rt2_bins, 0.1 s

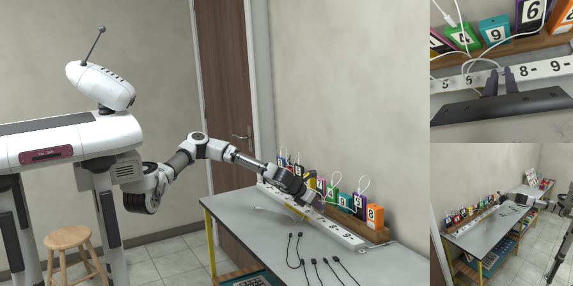R 923 -11 101, 72 4 -70, 5 -100 -1, 16. Base. Camera 29 -1390 822, 32 91 -26, 93 -35 -10

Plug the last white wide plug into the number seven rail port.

0 129 128 123 128 128 128 254 128 128 128
